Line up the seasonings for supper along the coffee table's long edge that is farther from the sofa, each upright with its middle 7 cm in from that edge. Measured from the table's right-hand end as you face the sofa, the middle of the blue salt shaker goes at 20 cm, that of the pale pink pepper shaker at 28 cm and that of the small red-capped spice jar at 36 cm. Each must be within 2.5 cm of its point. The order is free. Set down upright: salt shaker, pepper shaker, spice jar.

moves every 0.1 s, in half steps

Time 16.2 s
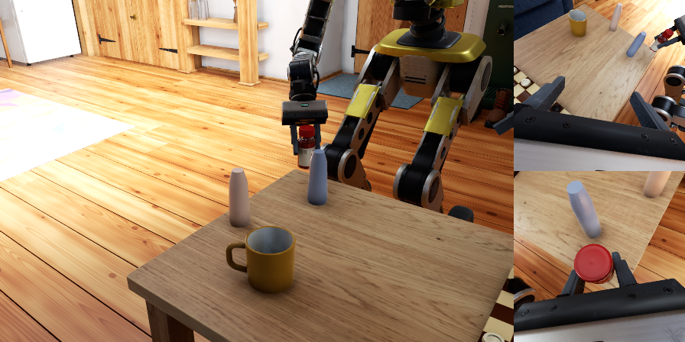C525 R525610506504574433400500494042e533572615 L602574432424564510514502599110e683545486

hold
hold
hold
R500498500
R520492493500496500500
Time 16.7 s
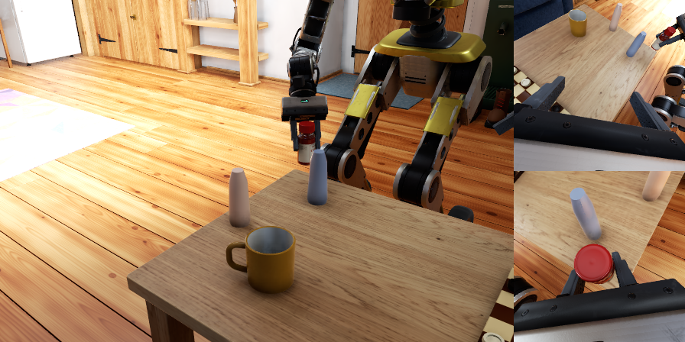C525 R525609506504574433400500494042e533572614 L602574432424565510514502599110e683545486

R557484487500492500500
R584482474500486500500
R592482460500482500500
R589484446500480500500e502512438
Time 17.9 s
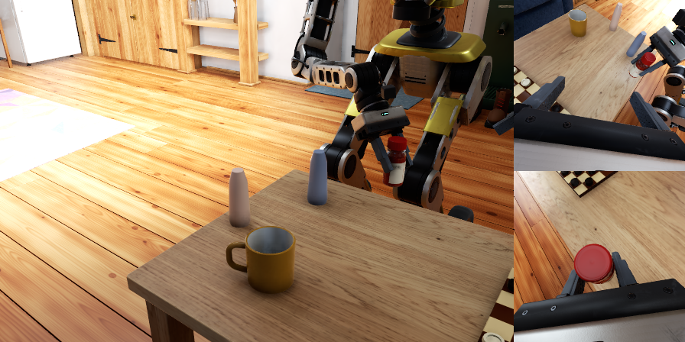C525 R572605467531574440412500453042e531570567 L602574432424565510514502599110e683545487

R549534427501488498500
R539544442498492499500
R526550463
R513546479e516486472
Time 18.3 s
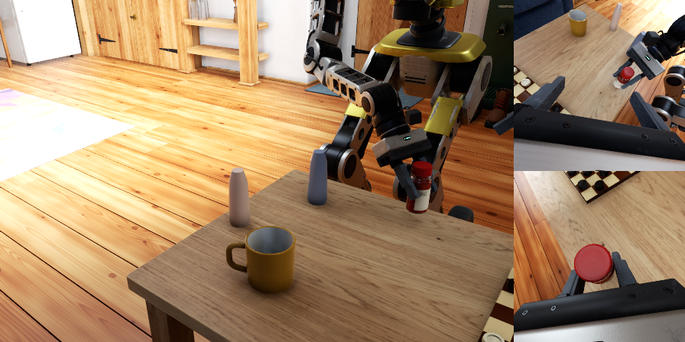C525 R581614454535574442415500447042e539565554 L602574432424565510514502599110e683545487

R504536491500500500500e503488482
R499524497e499494491
R500512500e500498496
R500504500500500500540
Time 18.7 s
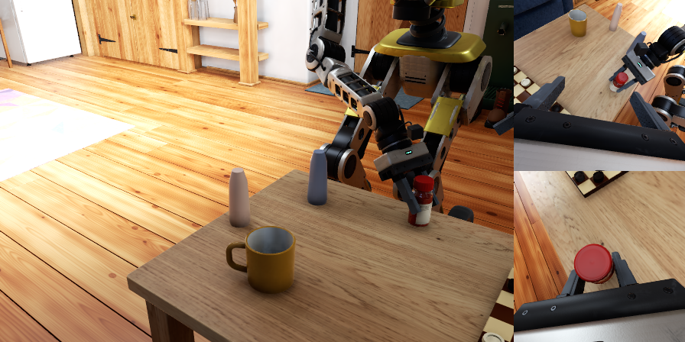C525 R582619453535574442415500447042e540563551 L602574432424565510514502599110e683545487

R500502500500500500540
R500502500500500500535
hold
hold
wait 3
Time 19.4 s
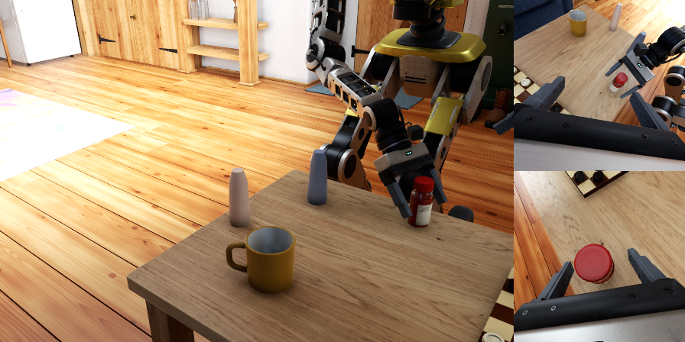C525 R582619453535574442415500447092e540563551 L602574432424565510514502599110e683545487

R483472521
R463442543
R445432549500502500500
R434432544500506500500
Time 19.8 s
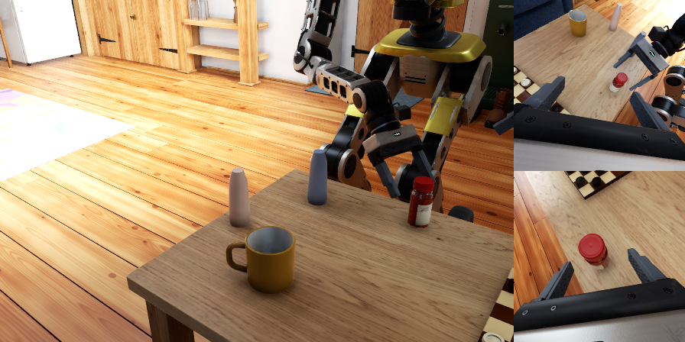C525 R575609460535574442415499448092e530566559 L602574432424564510514502599110e683545487

R417438533501514498500
R404450519500524500500
R393464502498532499500
R388474493498536499500
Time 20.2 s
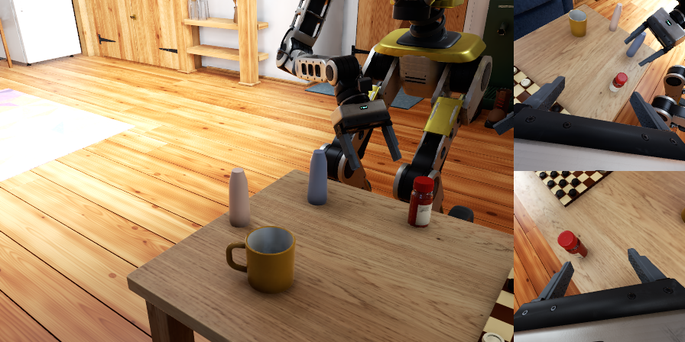C525 R555598465525573436407500463092e520566568 L602574432424564510514502599110e683545487

R386482492498536499500
R388484499497538501500
R390486509497538501500
R394486517498538499500
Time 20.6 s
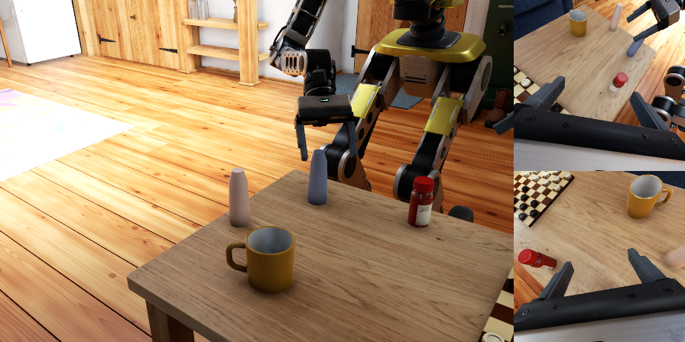C525 R530594465506572431400499490092e515566573 L602574432424564510514502599110e683545487

R395486528498538499500
R395486539498538499500
R396488544497536501500
R397494540497532501500
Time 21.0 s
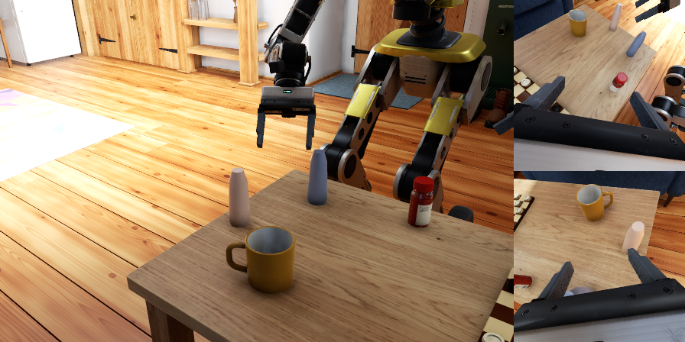C525 R507591473487571431402500519092e511566582 L602574432424564510514502599110e683545487

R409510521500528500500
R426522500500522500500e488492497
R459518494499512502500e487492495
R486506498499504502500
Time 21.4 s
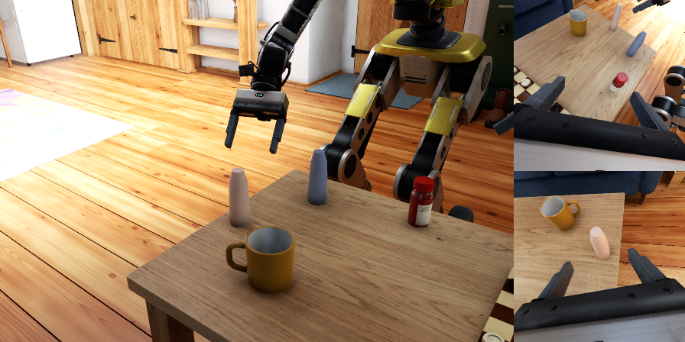C525 R492594475476570433406500534092e509564583 L602574432424565510514502599110e683545487

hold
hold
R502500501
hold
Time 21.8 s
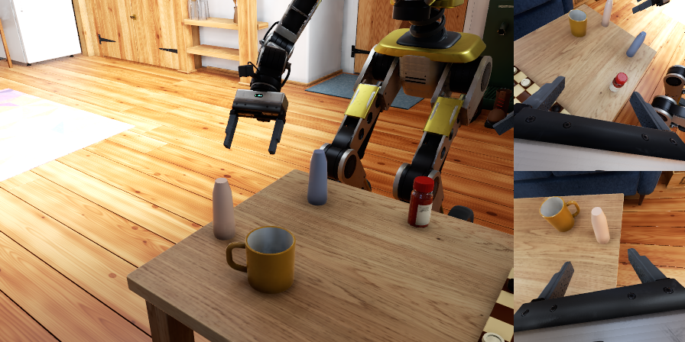C525 R491594475475570433406500534092e508565584 L602574432424565510514502599110e683545486

hold
R487524469
R474546437500502500500
R469554422
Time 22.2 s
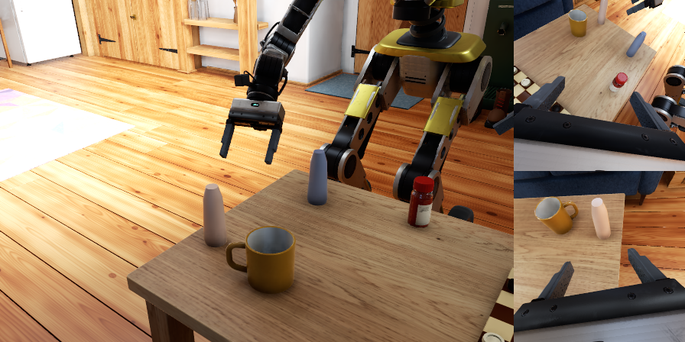C525 R488600469475570433406500535092e510564577 L602574432424565510514502599110e683545487

R467554422
R468552426
R474548433498500499474
R481538447
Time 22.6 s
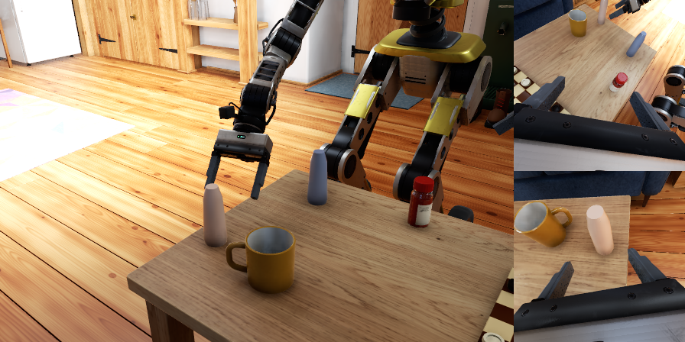C525 R482611453475570433406501535087e513557558 L602574432424565510514502599110e683545487

R486526462
R491512481
R496504494
hold
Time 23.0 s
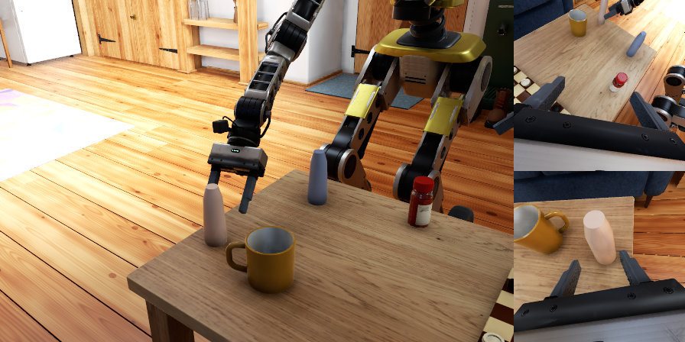C525 R479615448475570433406501535066e515552549 L602574432424565510514502599110e683545487

hold
hold
hold
R501462507
R503424514
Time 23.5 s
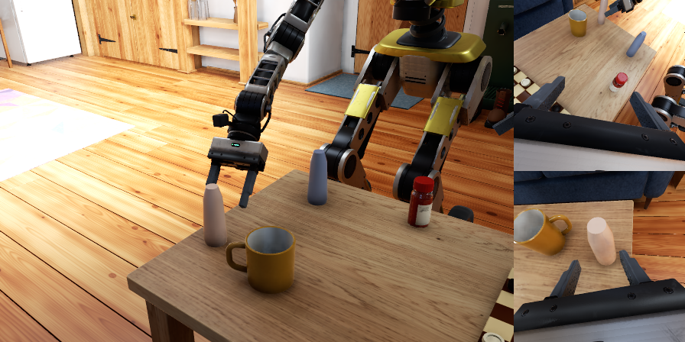C525 R480609448475570433406501535066e514553551 L602574432424564510514502599110e683545486

R501404520
R503400519500502500507
R503396519499502502500
R502396520499500502513
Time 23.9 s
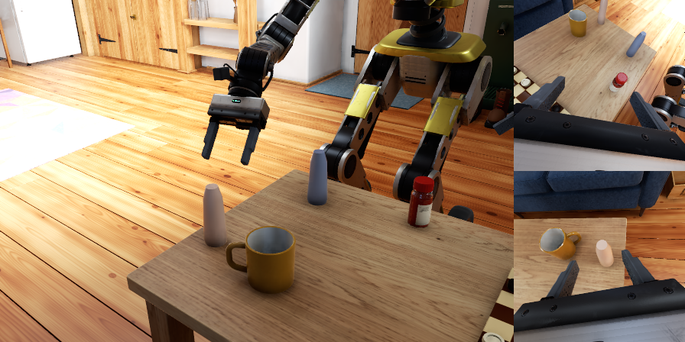C525 R480587453474569433407500536085e507555560 L602574432424564510514502599110e683545486

R502396520
R503398519498500499506
R502406516
R500420515500502500500
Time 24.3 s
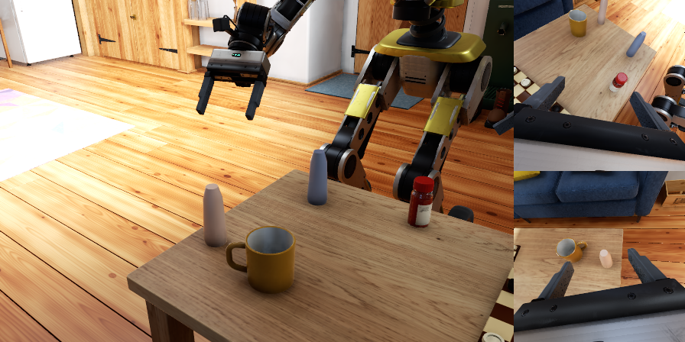C525 R481566457474568432407500536092e501551563 L602574432424564510514502599110e683545487

R501452509
hold
hold
hold
hold
